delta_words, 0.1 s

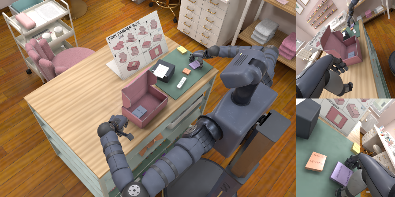R 367 1370 1292, 0 100 0, -61 0 79, 77, tips 15 1 124, 21 93 126, 4 93 125, -12 93 122, -27 93 108. L -90 1200 675, 3 100 8, -33 9 -94, 37, tips 15 -21 124, 21 -73 125, 4 -73 125, -12 -73 121, -27 -75 109. Base. Camera 2233, 2 81 59, 100 -3 0

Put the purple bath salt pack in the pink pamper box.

R right 0 tipaway 0 close 5t500504500i500497500m500495500r500496500l500495501 L right 0 open 1t500500500m500500500r500500500l500500500
